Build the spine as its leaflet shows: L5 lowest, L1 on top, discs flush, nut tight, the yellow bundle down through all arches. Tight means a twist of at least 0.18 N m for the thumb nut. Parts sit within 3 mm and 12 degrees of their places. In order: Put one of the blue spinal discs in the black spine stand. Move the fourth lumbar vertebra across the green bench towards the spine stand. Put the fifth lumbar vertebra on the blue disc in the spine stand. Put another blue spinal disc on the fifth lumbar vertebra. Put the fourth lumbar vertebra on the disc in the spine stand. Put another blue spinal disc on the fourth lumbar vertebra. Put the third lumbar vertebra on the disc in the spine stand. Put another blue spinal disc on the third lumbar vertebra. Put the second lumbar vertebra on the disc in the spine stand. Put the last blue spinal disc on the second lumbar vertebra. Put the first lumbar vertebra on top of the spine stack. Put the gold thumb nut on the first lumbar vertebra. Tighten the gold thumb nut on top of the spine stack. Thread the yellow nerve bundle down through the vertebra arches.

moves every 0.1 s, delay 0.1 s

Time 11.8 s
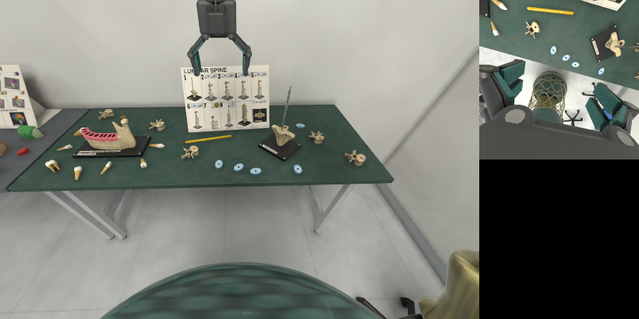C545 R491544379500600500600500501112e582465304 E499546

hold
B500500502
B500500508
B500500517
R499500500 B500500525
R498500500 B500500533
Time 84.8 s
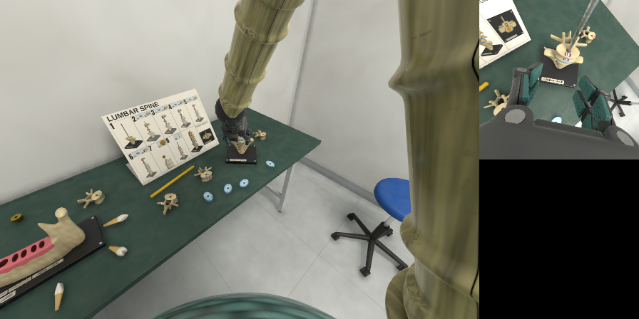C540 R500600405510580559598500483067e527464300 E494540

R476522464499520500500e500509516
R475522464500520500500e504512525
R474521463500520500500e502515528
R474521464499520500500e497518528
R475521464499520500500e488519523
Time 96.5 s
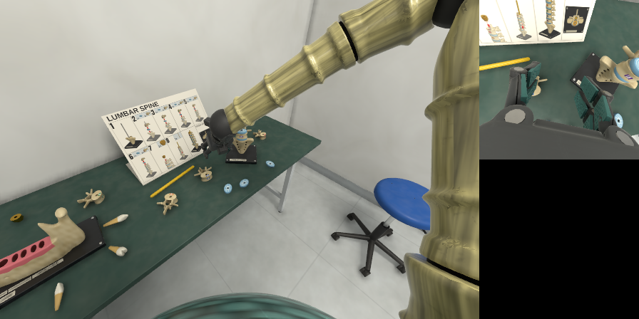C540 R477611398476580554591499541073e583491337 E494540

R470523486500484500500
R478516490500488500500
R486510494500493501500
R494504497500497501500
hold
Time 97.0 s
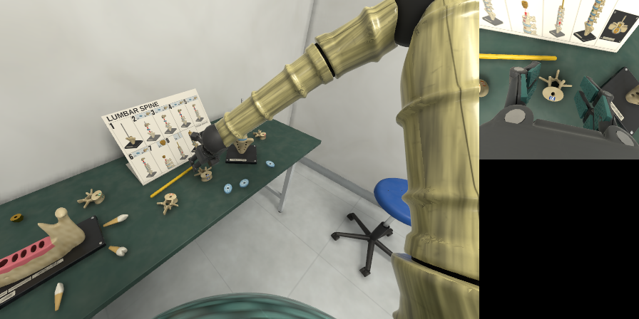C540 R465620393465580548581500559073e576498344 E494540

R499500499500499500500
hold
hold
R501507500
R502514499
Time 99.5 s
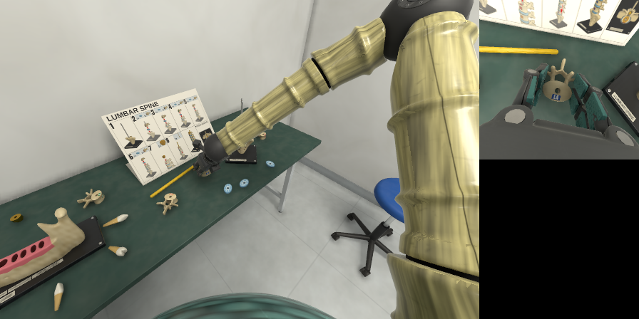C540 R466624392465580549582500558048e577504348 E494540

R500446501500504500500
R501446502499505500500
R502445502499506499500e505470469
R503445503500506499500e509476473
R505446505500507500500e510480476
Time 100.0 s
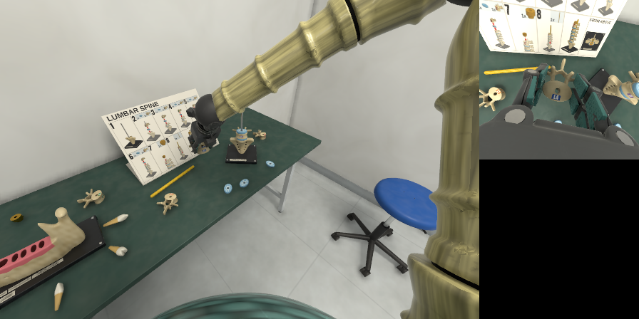C540 R467597393470580551586500551048e579484331 E494540

R507446508500508500500e510483477
R508447508500509500500e509486479
R511449512500512500500e506487481
R516452517500514500500e504488483
R522459523500514500500e504491487
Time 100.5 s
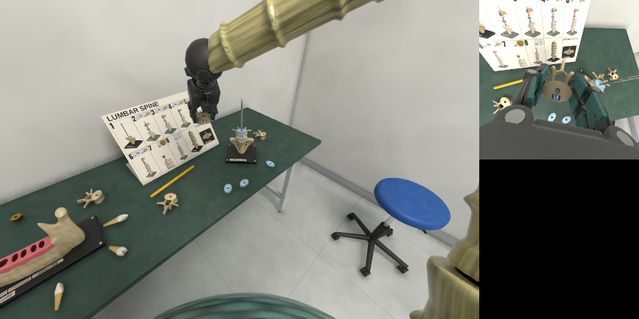C540 R472566398480580556594500533048e584475319 E494540

R528466529500514499500e504494491
R533476534500514499500e504499496
R536485538501514499500e505502500
R538493539501512500500
R537498538501511500500
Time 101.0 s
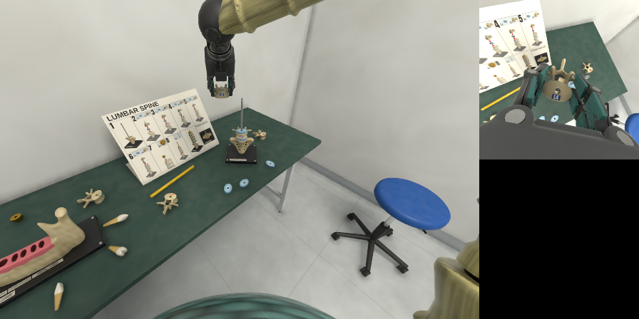C540 R489551415495581559600500508048e587474316 E494540

R534502535501509500500e504507508
R529505531501508499500e504508509
R522505522500505499500
R513503513500503499500
R505500505
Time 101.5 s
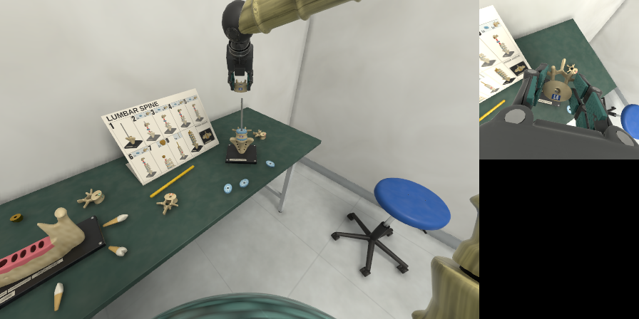C540 R505553431503581559600500495048e590477319 E494540

hold
hold
R500500500
R500501500
R500507498
R500513497
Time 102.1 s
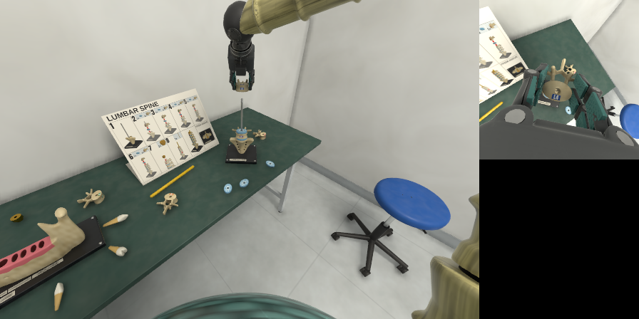C540 R505553432504580559600500494048e590478320 E494540

R499515497
R499514498
R499513499e501503504
R500514500e501504505
R500522500e498505506
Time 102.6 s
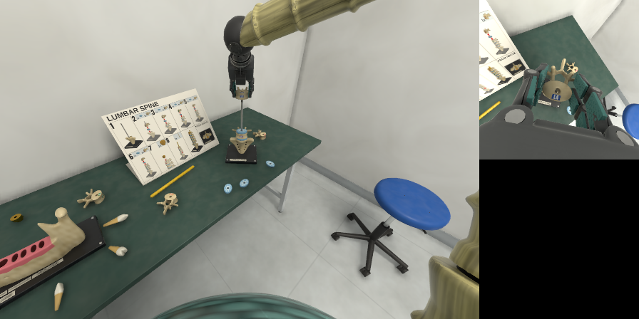C540 R505560431504580559600500494048e589478321 E494540

R499532500e496506509
R499540500e494507511
R500545500e492509513
R500545499e491510514
R499543499e491510514
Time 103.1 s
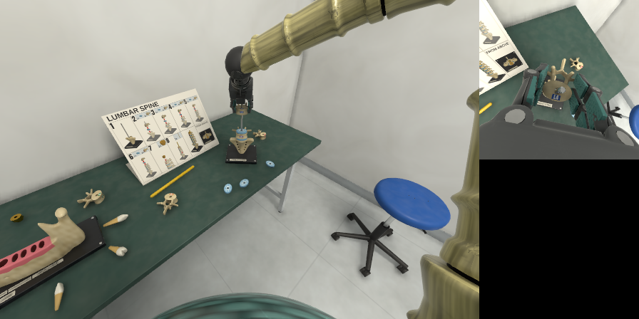C540 R505578431504580559600500494048e586482327 E494540

R499534499e492509512
R500525500e495507509
R500516500e496505506
R500510499e498503504
hold
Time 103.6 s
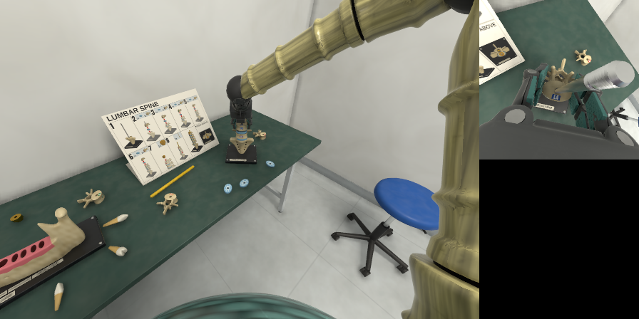C540 R505595431504580559600500494048e583486332 E494540

R500501500
hold
hold
R500500500
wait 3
R500500500500500500522
hold
hold
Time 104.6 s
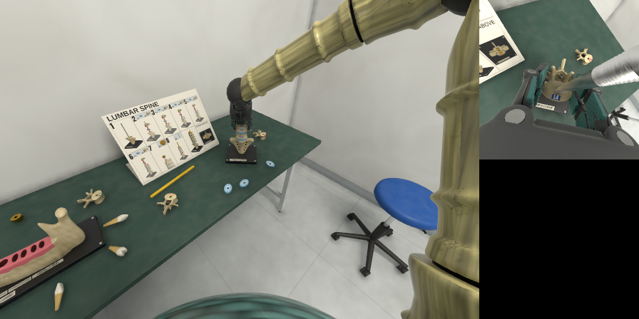C540 R505597431504580559600500494050e583487333 E494540

hold
hold
hold
R499497492
R498492482
R497485468e505484481
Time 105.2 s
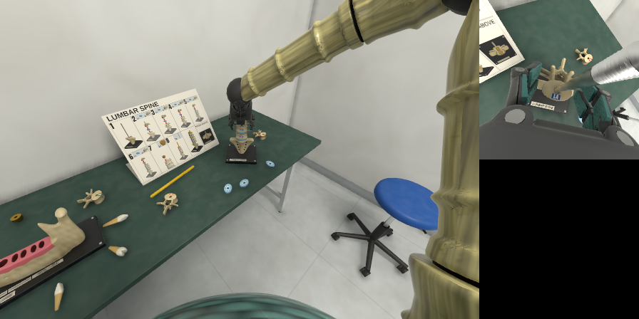C540 R505597430504581559600500494070e583486332 E494540

R498482457501501500500e507480475
R504490454500505500500e504480475
R511502456499510500500e498483480
R519516466499515500500e492489490
R525525476500519500500e488495499
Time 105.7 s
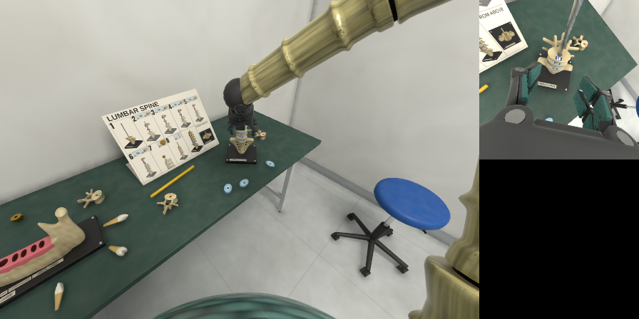C540 R507591408508580559599500487070e584476321 E494540

R528529485500520500500
R528529492499520500497
R529529499499520499500
R530529505499520499500e489513518
R530529512499520500500e493517521
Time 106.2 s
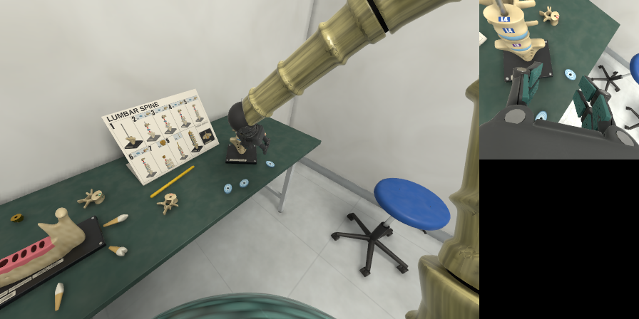C540 R522606401528580553588500453067e578477323 E494540

R531528517500520500500e494519523
R528526521500518499500e494520523
R524523522500516499500e495520521
R518516518500511500500
R511509511500506500500
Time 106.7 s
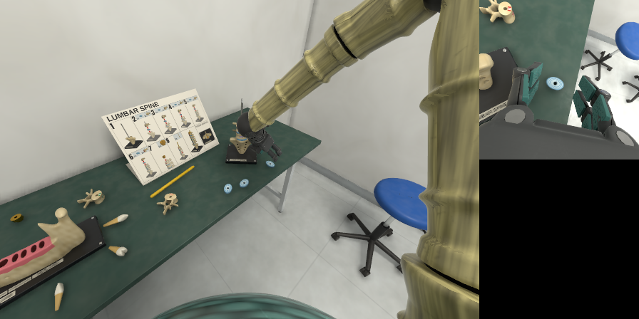C540 R537620410545580539567500425067e575487335 E494540

R505502505501503500500
hold
hold
hold
R500506500
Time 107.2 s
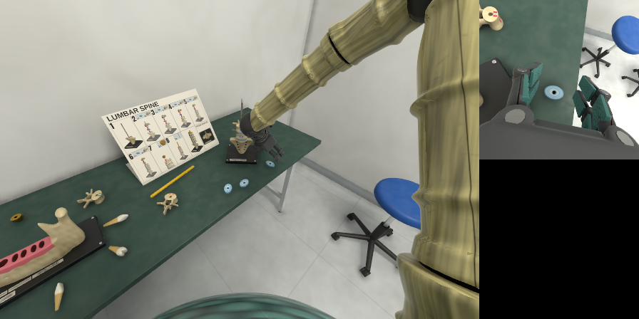C540 R540623413547580537562500421067e575489337 E494540

R500512500
R501518500
R501520500e497511511
R500517499e498511510
R500512500
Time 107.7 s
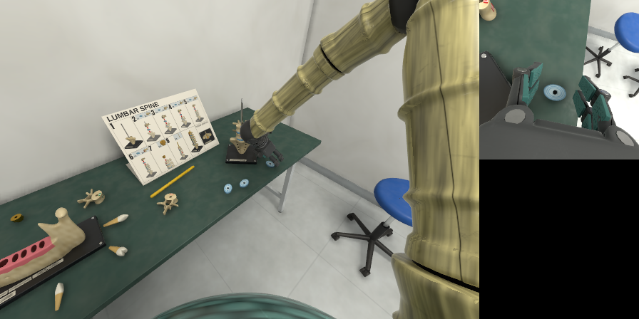C540 R541631413547580537562500421067e573493341 E494540

R500507500
R500504499500499500460
R500503499500499500460
R500502500500500500460
R499501500500500500460
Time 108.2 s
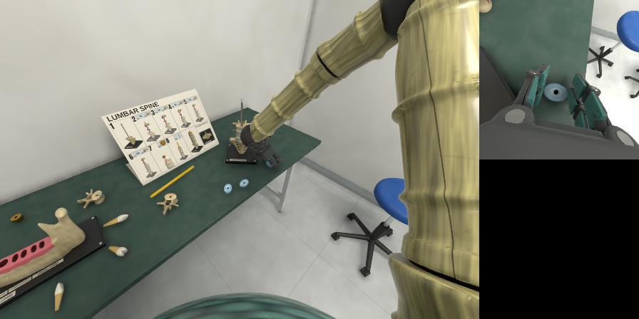C540 R541634413546580537562500422044e572495343 E494540

R499501500500500500490
R500501500500500500490
R500501500500500500490
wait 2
R500493500
R500483500
R499468500e510484485
R499456500500499500500e515479479
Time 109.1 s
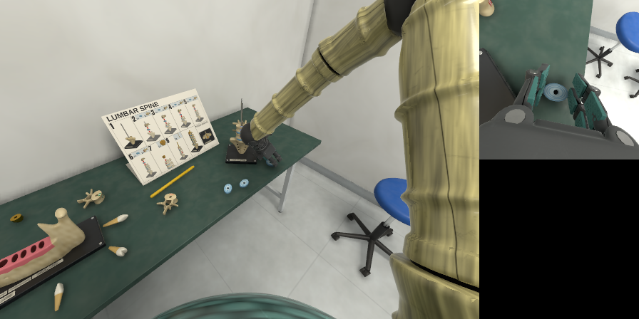C540 R541631413546580537562500422045e573493341 E494540

R499450500500496500500e517476474
R499448501500494499500e517477472
R498447501500493499500e519479472
R498448502500491500500e521480472
R497449502500489500500e522482472
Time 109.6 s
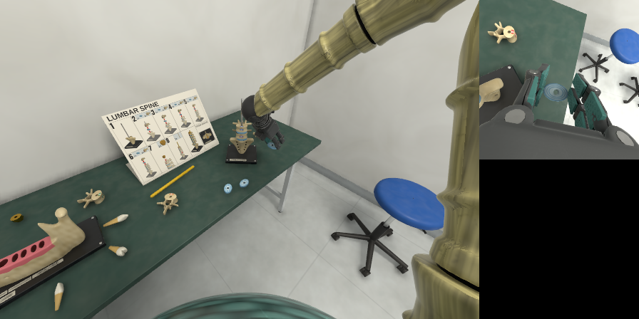C540 R540604414544580541569500427045e582481327 E494540

R495449502500487500500e523486472
R493449504500486500500e523489474
R490449506500485500500e522492478
R486451508500484500500e519495483
R480453510500483500500e516498488
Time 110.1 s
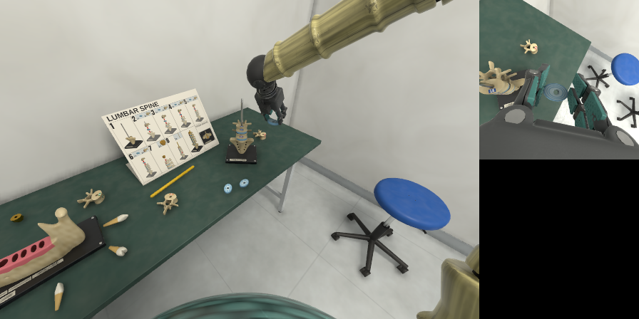C540 R537579415533580550583500444045e594474313 E494540

R474458513500483500500e510501496
R468463516500483500500e504503503
R462472520500483500500e496506511
R459481522501484500500e490508516
R460491521501486501500e487508519
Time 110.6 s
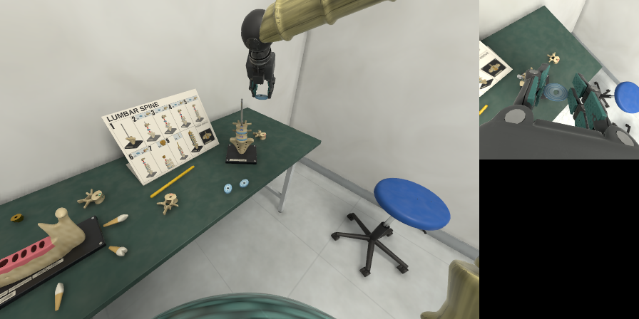C540 R522555423515581557597499476045e597475312 E494540

R464497517501489501500e486508518
R474501512501493501500
R485502507500496500500
R493501503
hold
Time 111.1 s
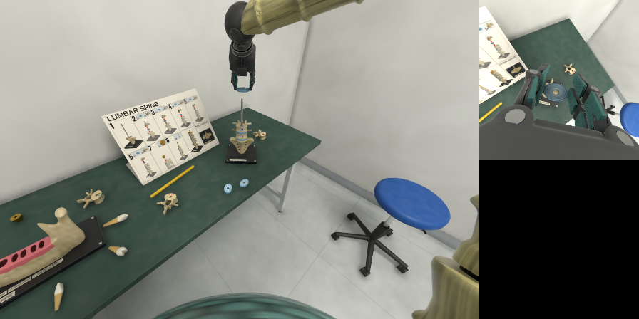C540 R506553432504580559600500493045e591478320 E494540

hold
hold
R500506499
R500512498
R499514498
